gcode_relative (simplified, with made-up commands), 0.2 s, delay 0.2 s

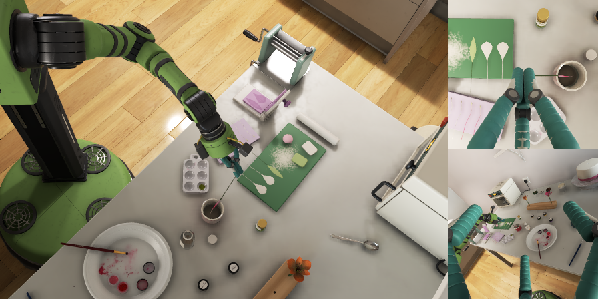R 434 -87 461, 21 97 -7, 98 -21 4, 102. L 208 605 130, 39 46 -80, 91 -33 25, 2. Camera 688 427 1215, -45 12 -89, 7 99 10

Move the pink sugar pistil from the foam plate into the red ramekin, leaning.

T1 G91 G1 X0.0 Y-0.1 Z0.0 A0.0 B0.0 C0.0 S102.0
T2 G91 G1 X2.7 Y-1.5 Z-3.7 A0.2 B0.1 C0.0 S0.0
